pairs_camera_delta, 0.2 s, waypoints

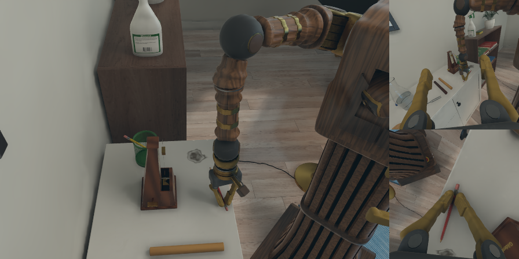R 90 217 973, 2 81 58, -96 18 -21, 5. L 340 113 568, -78 -40 47, 62 -56 55, 100. Camera 837, 2 -73 -68

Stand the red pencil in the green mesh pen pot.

R: position x=+2 y=+0 z=-1 rotation rx=+0.0 ry=+0.0 rz=-0.3 grip=+1 | L: position x=+0 y=+0 z=+0 rotation rx=+0.1 ry=+0.0 rz=+0.0
